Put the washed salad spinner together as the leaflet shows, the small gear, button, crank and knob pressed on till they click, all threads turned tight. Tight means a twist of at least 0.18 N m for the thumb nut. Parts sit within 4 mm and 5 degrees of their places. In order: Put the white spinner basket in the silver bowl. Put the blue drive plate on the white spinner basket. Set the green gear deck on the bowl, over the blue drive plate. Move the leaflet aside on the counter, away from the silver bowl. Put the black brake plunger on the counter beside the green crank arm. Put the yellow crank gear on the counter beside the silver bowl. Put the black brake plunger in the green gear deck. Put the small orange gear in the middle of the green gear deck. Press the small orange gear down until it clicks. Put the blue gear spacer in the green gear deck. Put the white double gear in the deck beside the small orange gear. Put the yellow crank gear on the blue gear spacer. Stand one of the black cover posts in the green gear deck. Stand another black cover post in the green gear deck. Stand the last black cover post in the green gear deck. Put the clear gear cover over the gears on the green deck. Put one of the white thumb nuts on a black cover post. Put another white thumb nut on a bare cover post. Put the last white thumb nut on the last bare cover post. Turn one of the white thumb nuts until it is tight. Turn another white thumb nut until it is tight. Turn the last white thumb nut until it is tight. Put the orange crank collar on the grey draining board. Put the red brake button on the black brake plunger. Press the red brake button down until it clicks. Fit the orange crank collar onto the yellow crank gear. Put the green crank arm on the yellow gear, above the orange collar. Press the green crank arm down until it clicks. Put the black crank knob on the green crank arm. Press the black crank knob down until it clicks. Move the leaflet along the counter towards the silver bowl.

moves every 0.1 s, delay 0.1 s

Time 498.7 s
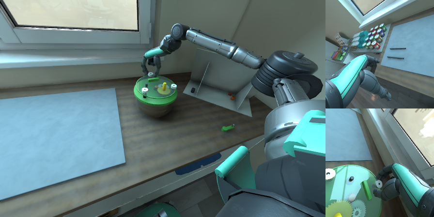C544 R492570386497600500406497534031t515524624i524569625m507569626r490540566l478539559e580527323 L368557233499600500590501457096t515512623i521394624m504394625r487393622l472396602e401571166 E465535

R500500501499449501500t500505500i500495500m500494500
R501501500500452501500t500505500i500495500m500500499
R501501499500463501500t500504500i500495500
R500500499500481500500t500505498i499498499m500496498
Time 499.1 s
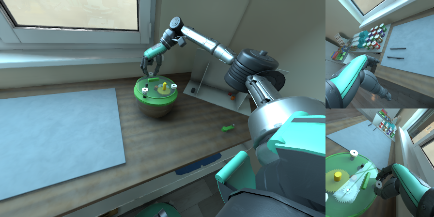C544 R492570386496600498406496467020t515529625i524563626m507565625r490540566l478539559e563530329 L368557233499600500590501457096t515512623i521394624m504394625r487393622l472396602e402571166 E465535

Rt500512496i499495498m499491498r500500497l501500498
Rt501516494i499494497m499490497
Rt500512497i499495499m499493498r500500497l501500497
Rm500492498r500500497l501500497
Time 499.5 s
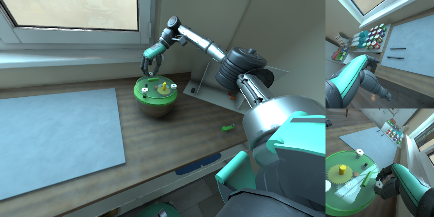C544 R492570386497600497409496458017t516531624i524561625m506564625r490540563l479539558e557530330 L368557233499600500590501457096t515512623i521394624m504394625r487393622l472396602e401571166 E465535

Ri499496499r500500497
Rm500492497r500500497l500500498
R500500501500504500500t499513496r500500497l500500498
R500500501500518500500l500500498
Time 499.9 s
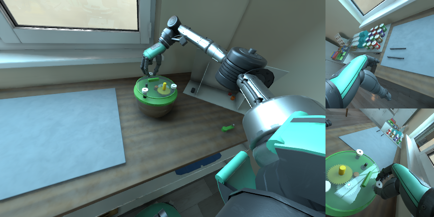C544 R492570386497600497409496458017t516530624i523561625m506563625r490540560l479539555e557530330 L368557233499600500590501457096t515512623i521394624m504394625r487393622l472396602e402571166 E465535

R500501501500534500500t499514496r500501497l500501498
R501501500500546500500t499516495i499495498m500491497l500501498
R500501500500552500500t499518494i499494498m500490496e548494483
R500501501501552500500t500518494r499501499l500501499
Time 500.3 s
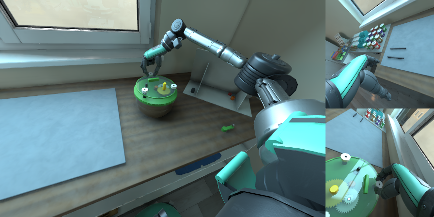C544 R492570386497600498400497507017t515531624i523560625m507564625r490541557l479540552e571531327 L368557233499600500590501457096t515512623i521394624m504394625r487393622l472396602e401571166 E465535

R499501501501550501500
R499501501501549501500m499489496r499501499l500501499
R500501501500549500500
R500501501500550500500e491490504
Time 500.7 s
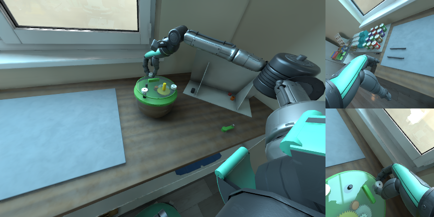C544 R491571386496600502429496570016t514531624i523560624m507564625r490542556l478541551e582528322 L368557233500600500590501457096t515512623i521394624m504394625r487393622l472396602e402572166 E465535

R500501501500553500500
R500500502500556500500
R500500502500556499500
R500500501500556499500e452492514
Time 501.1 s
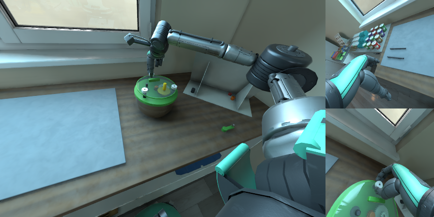C544 R492570387497600503496497600016t513531624i523560624m507564626r490542556l478542551e575525325 L368557233499600500590501457096t515512623i521394624m504394625r487393622l472396602e402571166 E465535

R501500501500556499500
R501500501500556499500t503518495m499488495r500501500
R500500500500556499500t503517495i500496499e440501505
R500500499499552499500t502508498i500498500m499494498e442497500
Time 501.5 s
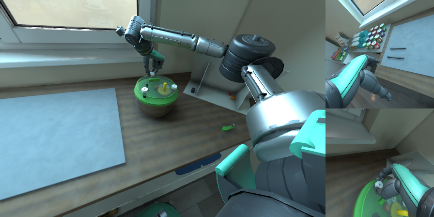C544 R492570388500600504568497573016t513531624i523560624m507564626r490542556l478542551e556523330 L368556233499600500590501457096t515512623i521394624m504394625r487393622l472396602e402571166 E465535

R500500498499546499500t500499500i499500500m501500500r500499500e448492495
R500499498499531499500i499501500m500501500
R500499499500514500500t499498500i500502500m500502500
R500500499500504500500t500498500i500502500m500502500
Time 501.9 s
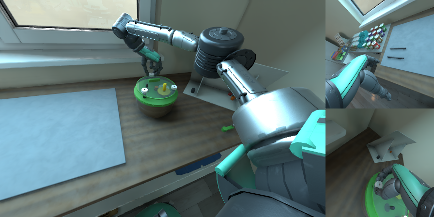C544 R492571387503600503596496526020t513529624i523561625m507566626r490542556l478542551e536521329 L368557233499600500590501457096t515512623i521394624m504394625r487393622l472396602e402571166 E465535

Rt500497500i500503500m500503500
Rt501495500i500506500m500504500r500499502l500499501
Rt501496500r500499506l501498505
Rt502498500i501505500r500499505l500499504
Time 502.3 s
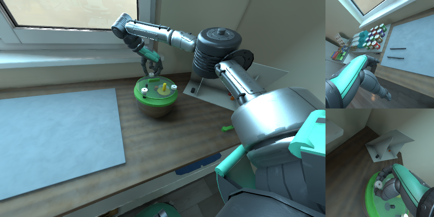C544 R492571387503600503597496525028t513525624i523566625m507569626r490541557l478541551e534522329 L368557233499600500590501457096t515512623i521394624m504394625r487393622l472396602e402571166 E465535

R500499500499496500500l500500505e504495499
R500499501499483500500r500500502l500499504e515486500
R500498501500468500500m499499499r500500502l501499504
R500499499500455501500r500500502
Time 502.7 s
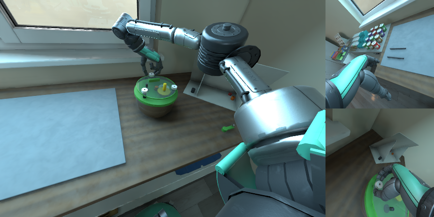C544 R492571388503600503592496540031t515524624i524569625m507570626r490540562l478539557e537519329 L368557233500600500590501457096t515512623i521394624m504394625r487393622l472396602e402571166 E465535

R500500498499448501500r500500502e555493499
R500500499499445501500r500500502
R500500499500445500500r500500502
R500499499500445501500
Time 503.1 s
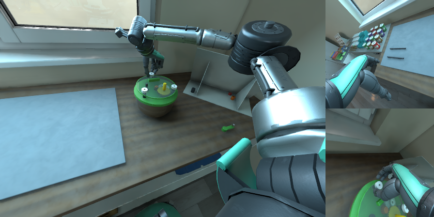C544 R492570387500600503541497591030t515524624i524569625m506569625r490540565l479539559e558516328 L368556233500600500590501457096t515512623i521394624m504394625r487393622l472396602e401571166 E465535

R500499499500444501500r500500501
R501500499500444501500e541513487
R501500499500445501500
R501499500499449501500
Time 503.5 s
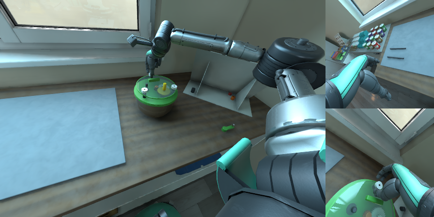C544 R492570386499600503463497593030t515524624i524569625m506569625r490540566l479539559e577521324 L368556233499600500590501457096t515512623i521394624m504394625r487393622l472396602e401571166 E465535

R502499501499452501500
R501499501499453502500
R501499501499454502500
R501499501499452501500t500504500i500497500m500496500
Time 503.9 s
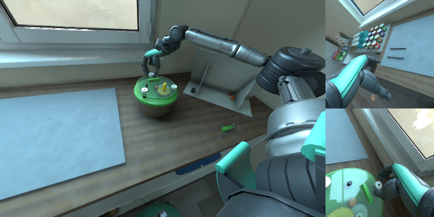C544 R492570386497600500412497548030t515524624i524569625m506569625r490540566l479539559e581525322 L368556233499600500590501457096t515512623i521394624m504394625r487393622l472396602e401571166 E465535

R501499501499449501500i500491500
R500500501499448501500t500504500i500494500m500496500
R500501501499453501500t500498500m500496500e445502515
R500501500499464500500i500497500m500496500
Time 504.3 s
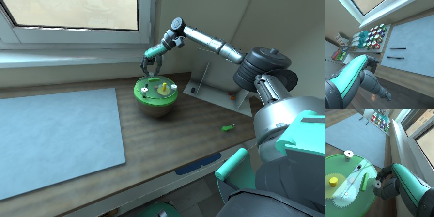C544 R492570386497600498402497480022t515527624i524563625m506565625r490540566l479539559e569528328 L368556233499600500590501457096t515512623i521394624m504394625r487393622l472396602e401571166 E465535

R500500500500480500500m500496500
R500500499t500506499i499498500m500500499
Rt501513497i499497498m500498498r500500497l500500498
Rt501516496i499495498m500497498l501500497
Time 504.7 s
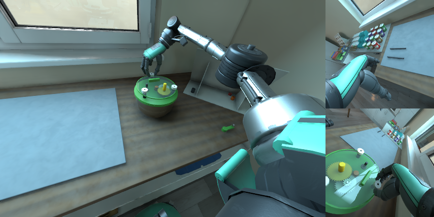C544 R492571386497600498410496456021t515526624i524562625m506562624r490540566l479539559e556528330 L368557233499600500590501457096t515512623i521394624m504394625r487393622l472396602e402571166 E465535

R500500500499506500500t501510498i499496498m500498499r500500497
R499500499500520500500t501510498i499494498m500496499r500500497l501501497
R500500499500535499500t502511497i499493498r500500497
R500500499500547500500t502513497m500495499l500500498e554496485
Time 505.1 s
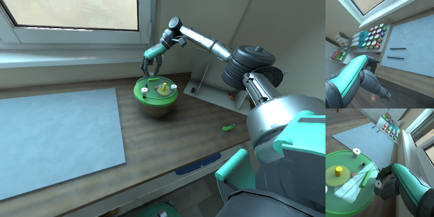C544 R492571386497600498404497473019t514528624i524562625m506562624r490540562l479540556e561528330 L368557233500600500590501457096t515512623i521394624m504394625r487393622l472396602e402571166 E465535

R500500499500552501500t503515496i499493498m500494498r500500497l500500498
R499500499501551501500t503517495i498492497m500493497l500500498
R498501499501548500500r500501497l500501498e522490489
R498501500500547500500t504518495i498490497m500492497l500501498
